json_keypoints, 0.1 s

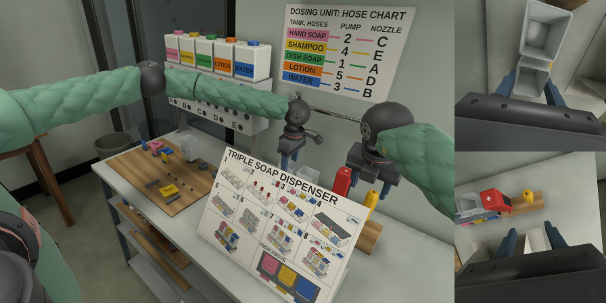R 766 -370 259, 33 1 -94, 1 -100 -1, 57. L 886 -88 132, 0 0 -100, -100 -1 0, 55. Base. Camera 163 -458 669, 62 58 -52, 68 -73 0
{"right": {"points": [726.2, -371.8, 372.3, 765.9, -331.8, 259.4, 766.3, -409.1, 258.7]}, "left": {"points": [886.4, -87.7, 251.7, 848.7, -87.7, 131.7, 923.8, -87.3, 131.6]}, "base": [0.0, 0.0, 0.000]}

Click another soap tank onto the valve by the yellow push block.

{"right": {"points": [726.1, -371.9, 372.0, 765.8, -331.9, 259.2, 766.3, -409.2, 258.5]}, "left": {"points": [886.5, -87.7, 251.9, 842.2, -87.9, 132.0, 930.3, -87.5, 131.8]}}
